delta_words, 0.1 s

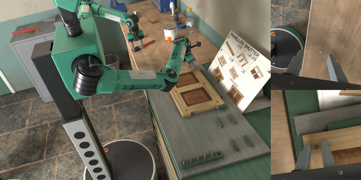R 220 927 1280, 33 94 7, 20 0 -98, 22. L -134 842 1483, 0 100 0, 98 -1 20, 50. Base. Camera 1870, -11 64 76, 98 18 0

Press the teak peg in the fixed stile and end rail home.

R up 1 near 1 L right 0 B500500500
